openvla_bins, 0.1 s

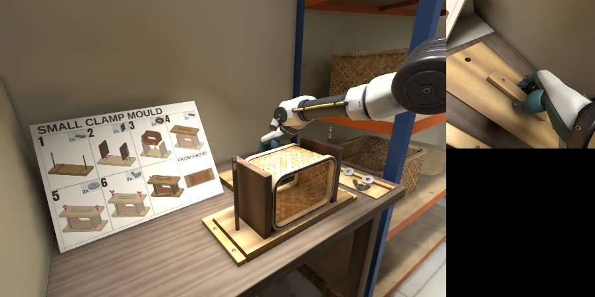R 164 51 795, 6 94 35, -61 -24 76, 22, tips 18 33 126, 24 70 125, 4 68 126, -12 67 122, -28 86 109. Base. Camera 379, -6 -93 -36

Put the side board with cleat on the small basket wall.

127 120 125 128 128 128 19 128 128 128 128 128 128 128 128 128 128 128 128 128 128 128 128 128 128
